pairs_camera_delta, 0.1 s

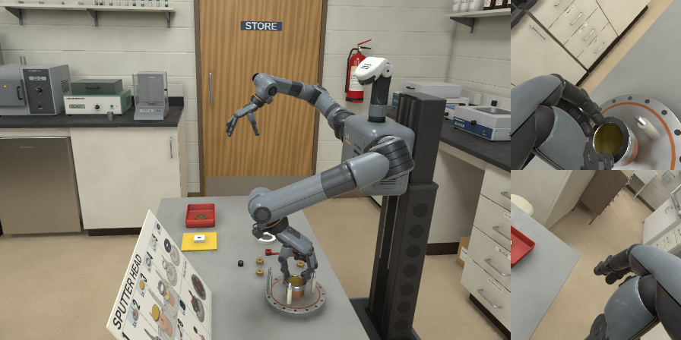R -53 -159 1659, -2 94 33, -99 1 -10, 96, tips 17 -13 122, 29 106 123, 6 107 125, -18 107 121. L 110 282 1045, -3 94 34, -99 -8 14, 31, tips 16 -23 124, 26 -73 125, 6 -67 124, -13 -40 66. Base. Camera 681, 2 -95 -33

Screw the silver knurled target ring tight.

R: position x=-1 y=+1 z=-2 rotation rx=+0.1 ry=+0.0 rz=+0.0 | L: position x=+1 y=+8 z=-1 rotation rx=-0.6 ry=+25.8 rz=+9.4 grip=+1 thumb thumb_x=+0 thumb_y=-1 thumb_z=+0 index index_x=+0 index_y=+1 index_z=+0 middle middle_x=+0 middle_y=-3 middle_z=+1 ring ring_x=+0 ring_y=+0 ring_z=+0 | base forward=+0 left=+0 turn_left=+0.0
